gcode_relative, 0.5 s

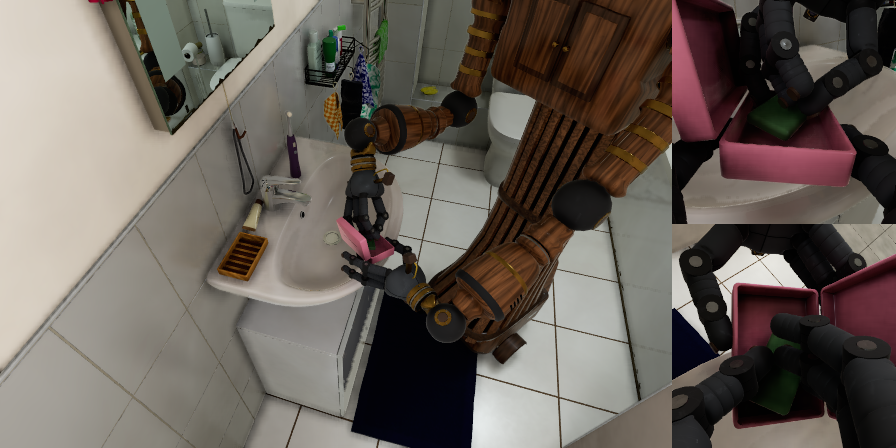R 581 -56 97, 37 67 -65, 90 -7 44, 0, tips 0 -16 145, 23 1 146, 0 1 146, -23 18 147. L 589 -25 74, -3 -100 -7, -100 3 -8, 60, tips 0 41 145, 23 -78 145, 0 -37 146, -23 -78 145. Camera 970 404 818, -36 -55 -75, -82 57 -3

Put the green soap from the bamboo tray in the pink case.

T1 G91 G1 X0.3 Y0.0 Z-1.5 A0.0 B0.0 C0.0 S5.3
T1 M100 (thumb) 0.0 -6.7 1.4
T1 M100 (index) 0.0 4.0 0.0
T1 M100 (middle) 0.0 4.7 0.2
T1 M100 (ring) 0.0 8.7 1.2
T2 G91 G1 X0.2 Y-0.4 Z0.3 A0.0 B0.0 C0.0 S44.9
